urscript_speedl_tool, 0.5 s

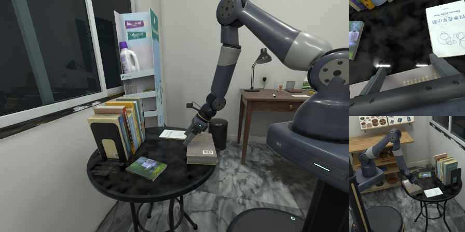R 47 342 700, -59 81 6, 11 1 99, 99. Base. Camera 390, -1 31 95, 100 4 0

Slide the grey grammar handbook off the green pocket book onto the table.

speedl(in_tool([-0.072, 0.031, -0.052, -0.26, 0.00, 0.35]), a=5)
rq_move(24)
set_base([0.000, 0.000, 0.000])
